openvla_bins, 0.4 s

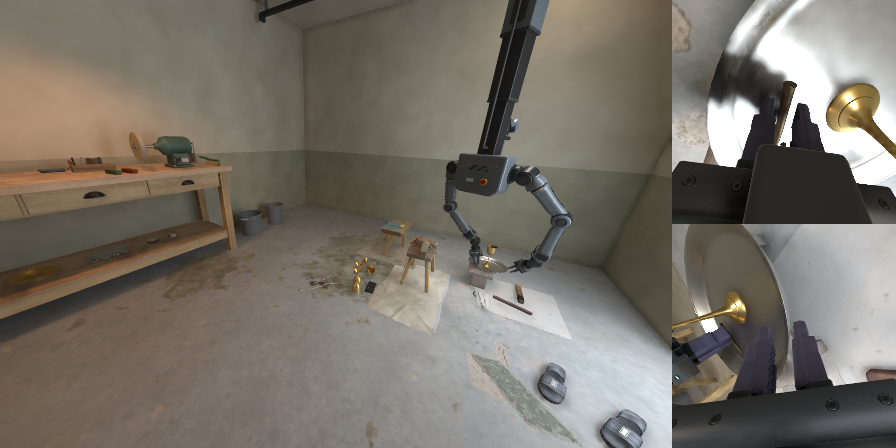R 1404 367 1796, -19 46 87, 34 86 -38, 20. L 1246 343 1990, 21 94 28, 93 -11 -35, 20. Base. Camera 1156, 3 -93 -36

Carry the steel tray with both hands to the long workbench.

128 128 128 128 128 128 55 127 121 125 128 128 128 53 128 128 128
